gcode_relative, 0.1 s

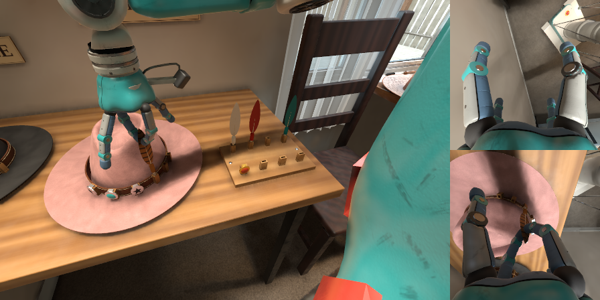R 440 -186 130, 3 0 -100, -18 98 -1, 126, tips 0 -80 120, 6 0 122, 0 75 122, -5 0 122. L 362 415 415, 0 0 -100, 0 -100 0, 126, tips 0 73 123, 73 0 123, 0 -73 123, -73 0 123. Base. Head -50 40. Camera 131 -64 351, 49 -58 -65, -76 -65 0

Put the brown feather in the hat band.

T1 G91 G1 X-0.2 Y0.0 Z-2.1
